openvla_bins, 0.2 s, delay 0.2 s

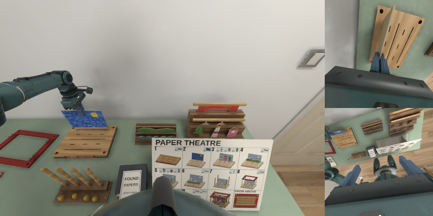R 5 -224 206, 0 75 66, 100 0 0, 110. L -430 27 667, 0 75 66, 0 66 -75, 2. Base. Head 0 41. Camera 630, 0 -75 -66

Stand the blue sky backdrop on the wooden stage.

128 128 128 128 128 128 255 128 130 130 128 128 128 1 128 128 128 128 128
